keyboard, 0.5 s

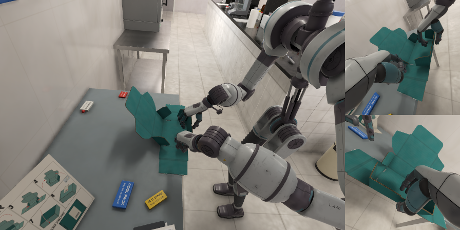R 153 729 809, -7 100 0, -100 -7 2, 39, tips 21 27 153, 30 86 155, 5 86 154. L 104 663 547, -6 100 6, 63 9 -77, 0, tips 44 -96 117, 40 -136 150, 8 -50 80. Base. Camera 1575, 5 63 78, 100 -8 0

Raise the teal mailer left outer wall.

R> a3 r42 w12 e1 x2 thumb 0 2 0
